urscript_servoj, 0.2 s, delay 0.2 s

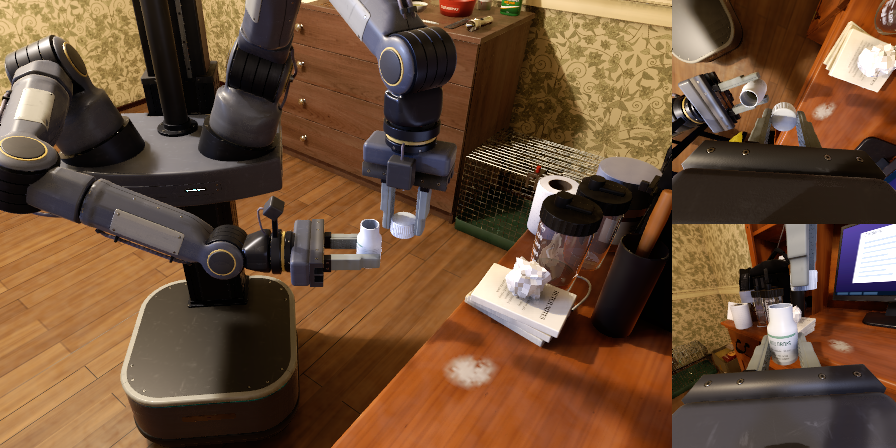R joints -8 100 48 67 78 23 13, 464 371 99, 9 100 0, 100 -9 0, 35. L joints -8 33 -41 79 4 65 124, 502 408 180, 1 1 -100, 47 88 1, 34. Torso joints 495. Camera 1076 261 591, -81 7 -58, 9 100 0
servoj([-0.1482, 1.7472, 0.8399, 1.1732, 1.3689, 0.4090, 0.2221]) # right
rq_move(173) # right
servoj([-0.1409, 0.5836, -0.7186, 1.3738, 0.0641, 1.1277, 2.1693]) # left
rq_move(176) # left
set_torso([0.495])

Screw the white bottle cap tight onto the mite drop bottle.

servoj([-0.1486, 1.7471, 0.8400, 1.1726, 1.3695, 0.4076, 0.2220]) # right
rq_move(255) # right
servoj([-0.3437, 0.5201, -0.8586, 1.5839, 0.0761, 1.0467, 2.6309]) # left
rq_move(198) # left
